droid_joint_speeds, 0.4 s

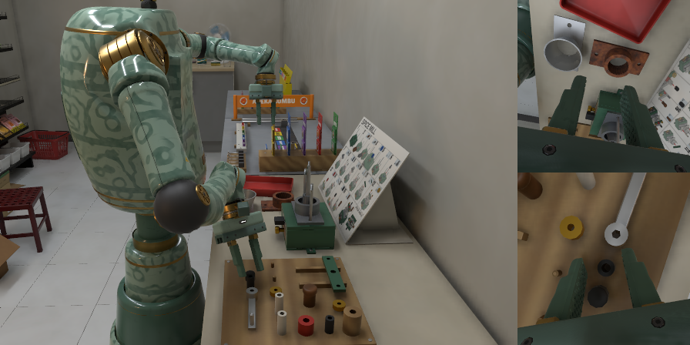R joints 28 46 -82 124 61 -134 8, 263 -261 880, 25 -44 -86, -87 -50 0, 36. L joints 58 83 -64 125 121 -89 -24, 332 324 1081, 0 -27 -96, 100 2 0, 36. Torso joints 454. Base. Camera 242 -1132 1431, 4 94 -34, 100 -4 0

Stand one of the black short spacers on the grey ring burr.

[-0.01, -0.03, -0.06, -0.15, -0.18, 0.22, -0.11, 0.73, 0.00, 0.00, 0.00, 0.00, 0.00, 0.00, 0.00, 0.68, 0.000, 0.000, 0.000, 0.000]
